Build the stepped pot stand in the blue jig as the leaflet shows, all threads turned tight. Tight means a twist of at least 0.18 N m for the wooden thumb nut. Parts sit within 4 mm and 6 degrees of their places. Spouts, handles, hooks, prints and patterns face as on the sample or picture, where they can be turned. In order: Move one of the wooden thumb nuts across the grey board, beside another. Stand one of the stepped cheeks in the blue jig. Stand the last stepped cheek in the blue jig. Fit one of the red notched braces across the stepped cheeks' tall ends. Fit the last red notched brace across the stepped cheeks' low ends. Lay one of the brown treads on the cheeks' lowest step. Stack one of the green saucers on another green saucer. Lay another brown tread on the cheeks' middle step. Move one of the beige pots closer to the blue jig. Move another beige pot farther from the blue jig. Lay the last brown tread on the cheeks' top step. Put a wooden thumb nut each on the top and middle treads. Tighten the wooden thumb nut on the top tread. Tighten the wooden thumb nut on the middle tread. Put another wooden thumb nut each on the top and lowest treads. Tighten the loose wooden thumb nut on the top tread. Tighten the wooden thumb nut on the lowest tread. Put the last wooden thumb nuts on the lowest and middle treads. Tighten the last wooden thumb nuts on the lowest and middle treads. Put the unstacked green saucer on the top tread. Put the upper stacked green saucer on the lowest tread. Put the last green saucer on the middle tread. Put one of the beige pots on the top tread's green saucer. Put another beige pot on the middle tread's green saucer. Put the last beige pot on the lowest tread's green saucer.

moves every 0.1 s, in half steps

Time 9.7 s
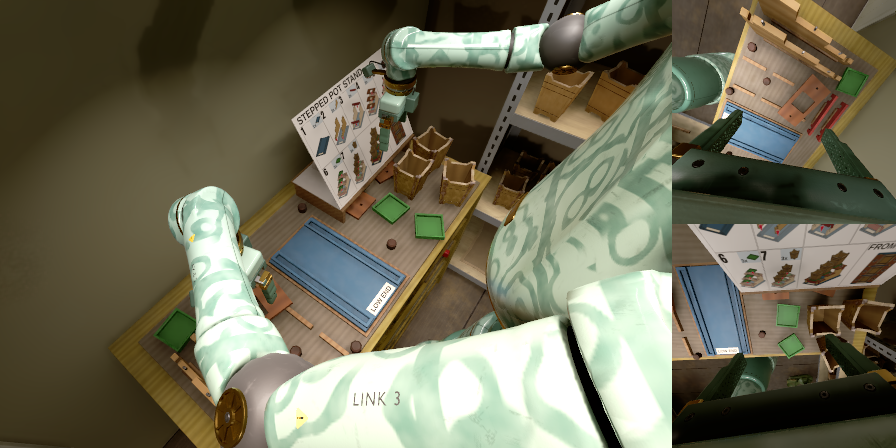C554 R529649428500600500547500588110e598582406 L449649325500600500408500539110e483577263

Re504516506 Le494514494
Re504518506 Le494516494
Re504520506 Le492516494
R500498500e504522508 Le492518494
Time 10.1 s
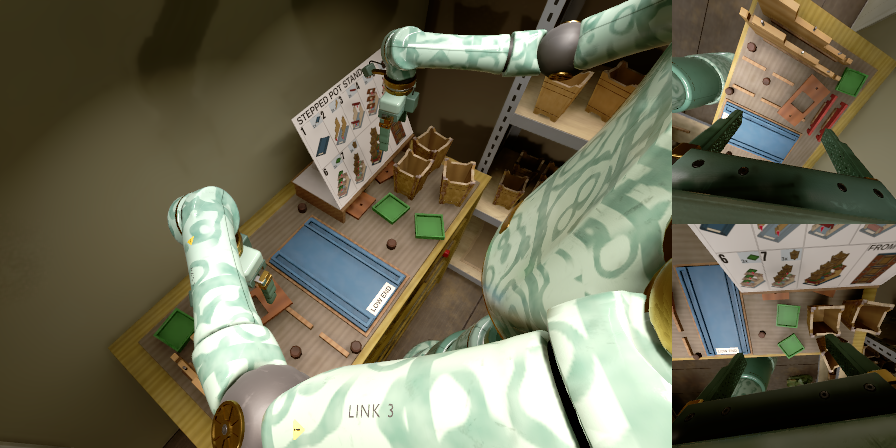C554 R529649428500600500547500588110e598586407 L449649325500600500408500539110e482581262

Re504522508 Le492520494
Re504524508 Le492522492
Re504526508 Le490522492
Re503526510 L500498500e490522494
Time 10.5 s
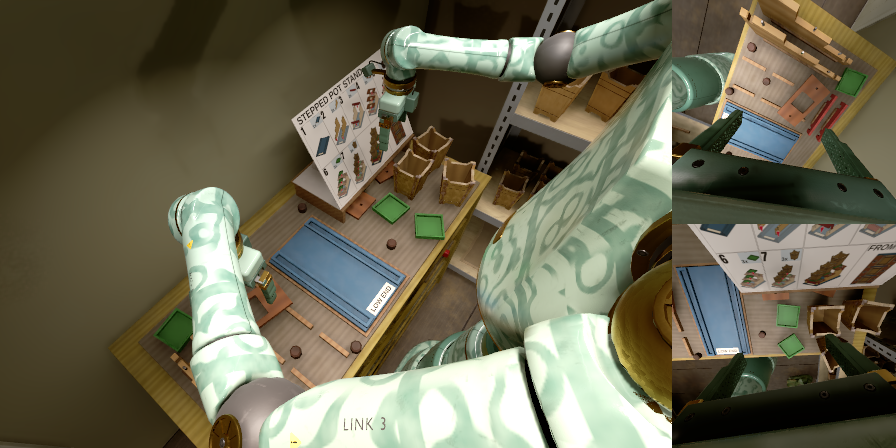C554 R529649428500600500547500588110e599591409 L449649325500600500408500539110e480585260

Re501526510 Le490524494
Re501526512 Le490524494
Re501528512 Le488526493
Re499528512 Le488524495
